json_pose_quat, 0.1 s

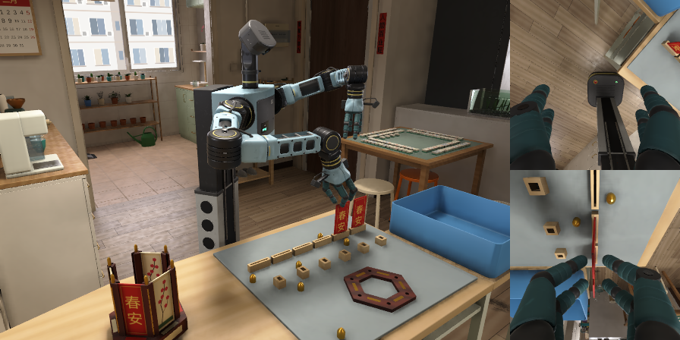R 453 -220 151, 22 30 -93, -81 58 0, 18, tips 18 -17 131, 19 17 131, -19 17 131, -19 -17 131. L 429 130 291, 0 0 -100, 0 -100 0, 112, tips 19 66 131, 19 -66 131, -19 -66 131, -19 66 131. Base. Camera 606 -1351 620, -35 88 -32, 93 37 -1
{"right": {"position": [0.453, -0.220, 0.151], "rotation": [0.171, -0.448, 0.874, 0.087], "gripper": 0.018, "thumb": [0.018, -0.017, 0.131], "index": [0.019, 0.017, 0.131], "middle": [-0.019, 0.017, 0.131], "ring": [-0.019, -0.017, 0.131]}, "left": {"position": [0.429, 0.130, 0.291], "rotation": [0.000, -1.000, 0.000, 0.001], "gripper": 0.112, "thumb": [0.019, 0.066, 0.131], "index": [0.019, -0.066, 0.131], "middle": [-0.019, -0.066, 0.131], "ring": [-0.019, 0.066, 0.131]}, "base": [0.000, 0.000, 0.000]}

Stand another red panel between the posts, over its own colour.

{"right": {"position": [0.455, -0.221, 0.129], "rotation": [0.171, -0.444, 0.876, 0.085], "thumb": [0.018, -0.017, 0.132]}, "left": {"position": [0.430, 0.130, 0.291]}}
